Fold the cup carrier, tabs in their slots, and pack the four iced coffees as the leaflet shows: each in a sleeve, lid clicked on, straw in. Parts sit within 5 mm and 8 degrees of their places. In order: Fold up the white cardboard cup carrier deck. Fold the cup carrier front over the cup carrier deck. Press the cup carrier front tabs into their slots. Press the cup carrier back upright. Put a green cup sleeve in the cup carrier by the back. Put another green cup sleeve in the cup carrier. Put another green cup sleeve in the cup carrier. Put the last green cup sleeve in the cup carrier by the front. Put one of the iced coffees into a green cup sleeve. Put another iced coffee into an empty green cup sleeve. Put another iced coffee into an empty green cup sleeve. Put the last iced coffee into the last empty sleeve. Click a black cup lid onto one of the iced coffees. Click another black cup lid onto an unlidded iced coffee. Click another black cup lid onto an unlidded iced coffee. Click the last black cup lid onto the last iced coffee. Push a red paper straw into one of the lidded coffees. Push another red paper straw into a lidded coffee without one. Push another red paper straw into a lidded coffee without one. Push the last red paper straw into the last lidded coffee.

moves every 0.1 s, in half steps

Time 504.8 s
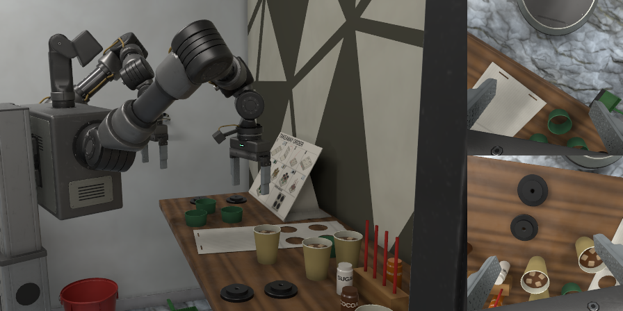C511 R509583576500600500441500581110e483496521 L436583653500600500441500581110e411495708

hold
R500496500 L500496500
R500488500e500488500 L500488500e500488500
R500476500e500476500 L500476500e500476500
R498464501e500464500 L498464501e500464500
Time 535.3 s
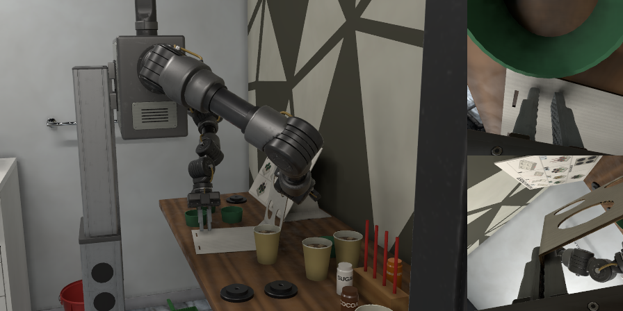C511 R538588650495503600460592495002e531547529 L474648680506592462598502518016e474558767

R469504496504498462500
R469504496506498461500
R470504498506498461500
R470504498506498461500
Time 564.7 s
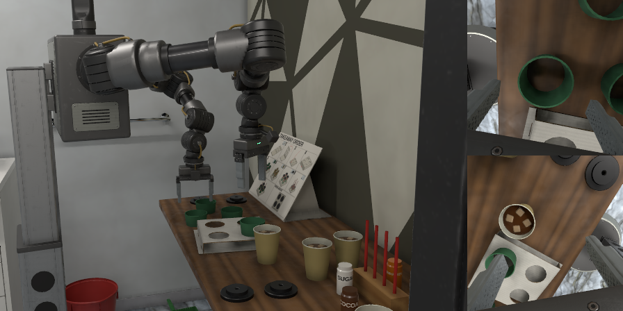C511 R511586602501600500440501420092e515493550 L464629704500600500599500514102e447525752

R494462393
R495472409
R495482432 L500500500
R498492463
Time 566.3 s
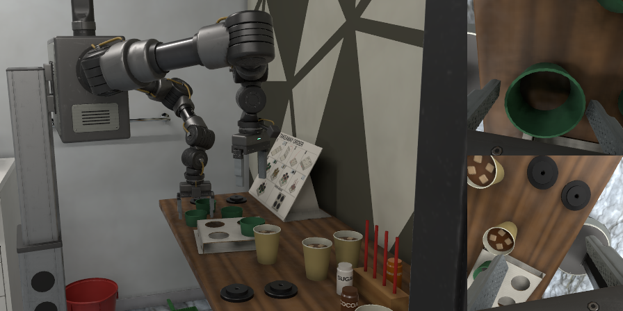C511 R510581585500600500440500420092e507490529 L465644704500600499599500514102e446535749

R500500500
L498498501500500500472
hold
hold
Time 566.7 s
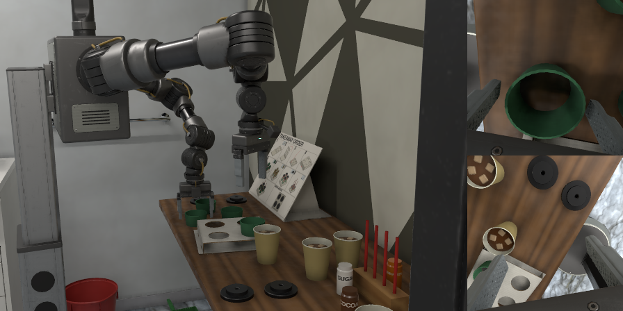C511 R510581585500600500440500420092e507490529 L464644704500600499599500514093e446535749

hold
hold
hold
hold
L500500500500500500492
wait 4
L501478497
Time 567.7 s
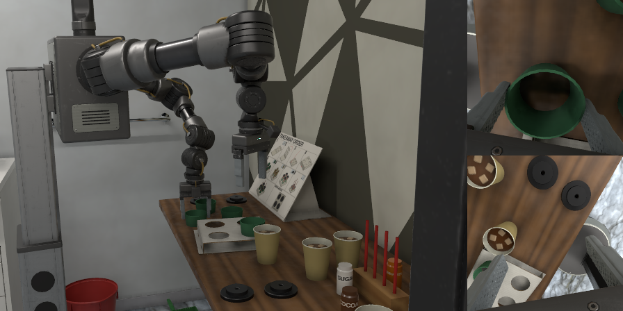C511 R510581585500600500440500420092e507490529 L464644704500600499599500514080e446535749

L504452495
L522430486
L540424477
L563432465
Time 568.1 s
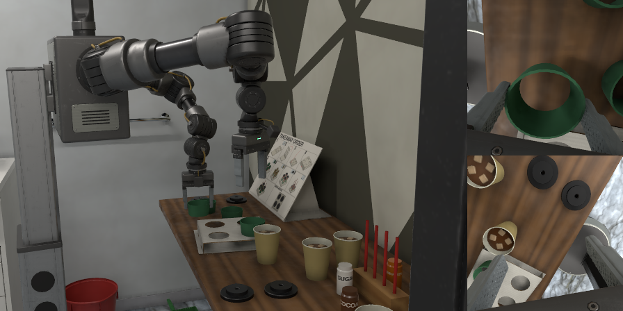C511 R510581585500600500440500420092e507490529 L468632702500600499599500514080e449528749

L576448455
L584464450502500499500e552470432
L587472450502500499500
L588480449
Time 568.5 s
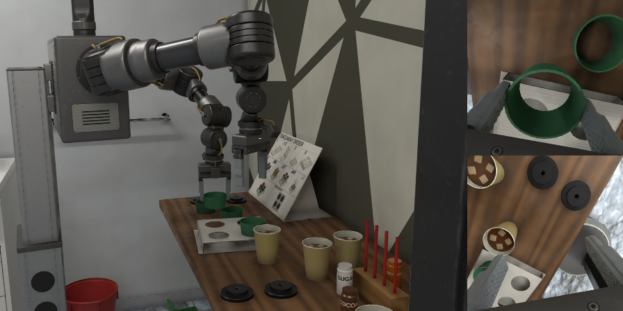C511 R510581585500600500440500420092e507490529 L485623692500600500599500514080e458521736

L589486446
L591490445
L587494450
L570496461
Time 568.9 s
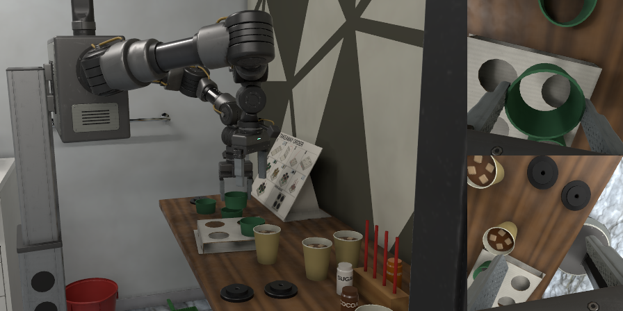C511 R510581585500600500440500420092e507490529 L503621682499600500599501514080e466521719

L550498471
L526500486
L508500495
hold
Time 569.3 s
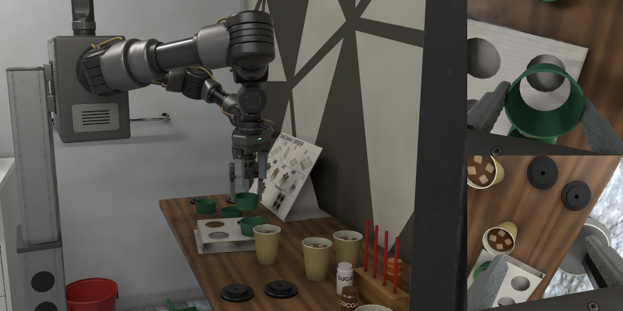C511 R510581585500600500440500420092e507490529 L510621678500600500599500514080e468522711

hold
hold
L501520502
L500542504
